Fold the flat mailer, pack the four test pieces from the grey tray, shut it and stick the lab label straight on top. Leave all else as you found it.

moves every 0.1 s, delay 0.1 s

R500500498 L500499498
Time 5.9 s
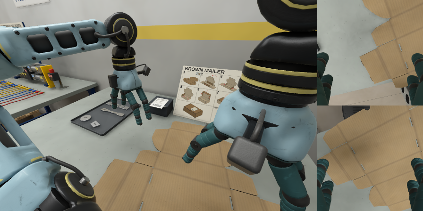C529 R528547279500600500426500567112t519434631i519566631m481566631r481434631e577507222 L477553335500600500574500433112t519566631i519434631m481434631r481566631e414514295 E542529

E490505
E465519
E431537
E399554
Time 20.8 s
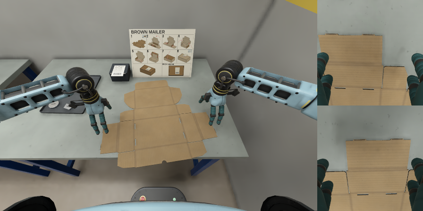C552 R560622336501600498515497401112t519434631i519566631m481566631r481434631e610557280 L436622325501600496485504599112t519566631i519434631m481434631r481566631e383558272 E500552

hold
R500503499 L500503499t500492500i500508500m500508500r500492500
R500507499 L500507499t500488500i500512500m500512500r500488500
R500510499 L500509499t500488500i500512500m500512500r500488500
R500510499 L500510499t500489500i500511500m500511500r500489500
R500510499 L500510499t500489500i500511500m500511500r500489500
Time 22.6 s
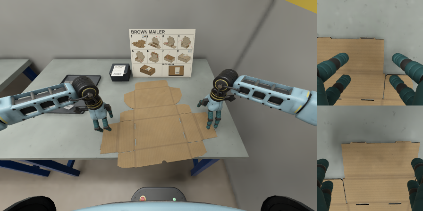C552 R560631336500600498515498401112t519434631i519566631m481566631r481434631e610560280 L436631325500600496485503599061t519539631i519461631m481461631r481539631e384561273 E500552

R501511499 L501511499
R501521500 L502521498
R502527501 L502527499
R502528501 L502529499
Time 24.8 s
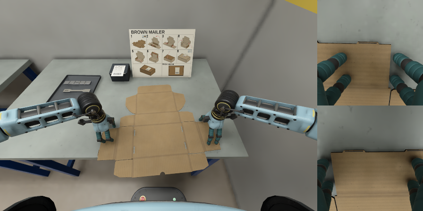C552 R562643320500600499508499400112t519434631i519566631m481566631r481434631e616564272 L438643316500600497492503600064t519540632i519459631m481463631r481539631e382564270 E500552

R501499455499505500500t500499500 L501503476500505501500
R501499462499504500500 L501503480499505501500t500498499m500495500
R500500470500503500500m500501500 L501503484i500501500
R500500481500502500500i500501500 L500503489r500500499
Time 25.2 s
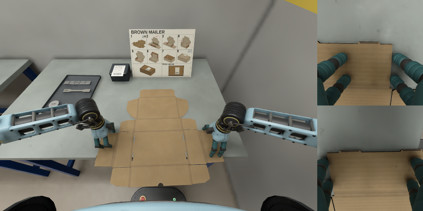C552 R562643306500600498503498400112t519434631i519565631m481565631r481434631e621563263 L438643309500600497497503600062t519538631i519460631m481462631r481539631e381564267 E500552

R500497491500501501500t500501500 L501500493500501500500t500501500r500499500e499497500
R500482504503498503500r500501501e504491494 L507484495r500497500e500493503
R501467516507494506500 L517469495
R501464526514488511500 L534467490m500501500r500499500
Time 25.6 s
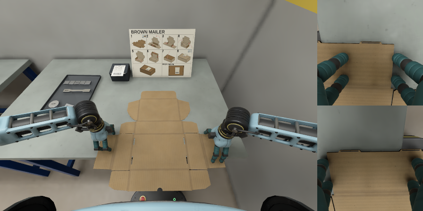C552 R563641302499600499501499400112t519434631i519566631m481566631r481434631e622561260 L439642306500600496499504600060t519538631i519462631m481459631r481540631e380563266 E500552

R503472532520483515500 L551479484501500500500m500502500
R504481536525480518500 L563491479m500503500
R504486539527479519500 L568497477
R504488539528478520500 L569499477501500500500
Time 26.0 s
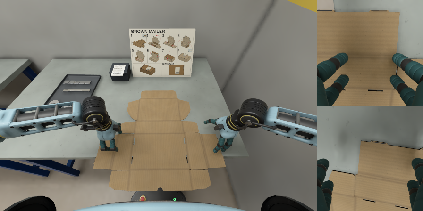C552 R563631311484598515516518403112t519434631i519566631m481566631r481434631e625557252 L452633303499600498499502600061t519539631i519462631m481460631r481539631e385562273 E500552

R504488539528478520500 L569499477e551515545
R504488539528478520500 L569500476502500499500e556514542
R504488540528479520500 L569500476
R506489541528479520500 L569502476
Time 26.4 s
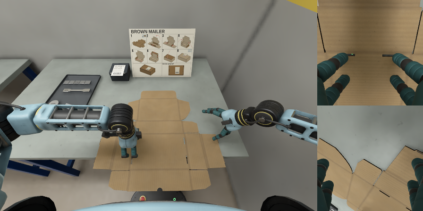C552 R562628324457584534531548418112t519434631i519566631m481566631r481434631e626555245 L474633296499600499499501600061t519539631i519462631m481461631r481539631e399568288 E500552

R506490542528480520500 L565506478501501499500
R506489543529480520500 L549519483
R505489544529480520500 L530531489
R503488544530480521500 L513529494
